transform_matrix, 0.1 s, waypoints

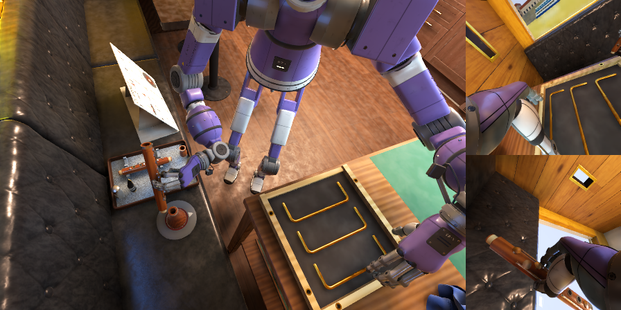R 458 -259 284, 41 -91 -7, 82 34 46, 23, tips 17 27 124, 23 66 126, 7 65 125, -10 43 56. L 501 340 447, -1 1 -100, -88 48 1, 96, tips 15 12 123, 21 -106 124, 4 -106 125, -13 -107 122. Base. Camera 679 -9 936, -51 -7 -86, -29 95 9
right matrix: 0.394 0.822 0.410 0.458 0.243 0.338 -0.909 -0.259 -0.886 0.458 -0.066 0.284; gripper: 0.023; thumb: 0.017 0.027 0.124; index: 0.023 0.066 0.126; middle: 0.007 0.065 0.125; ring: -0.010 0.043 0.056
left matrix: -0.481 -0.877 -0.007 0.501 -0.877 0.481 0.008 0.340 -0.004 0.010 -1.000 0.447; gripper: 0.096; thumb: 0.015 0.012 0.123; index: 0.021 -0.106 0.124; middle: 0.004 -0.106 0.125; ring: -0.013 -0.107 0.122
base: 0.000 0.000 0.000

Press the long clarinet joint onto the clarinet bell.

right matrix: 0.275 0.812 0.515 0.464 0.179 0.483 -0.857 -0.233 -0.945 0.328 -0.012 0.276; gripper: 0.009; thumb: 0.019 0.062 0.109; index: 0.021 0.046 0.119; middle: 0.005 0.051 0.118
left matrix: -0.480 -0.877 -0.004 0.501 -0.877 0.480 0.005 0.340 -0.002 0.006 -1.000 0.447
base: 0.000 0.000 -0.001
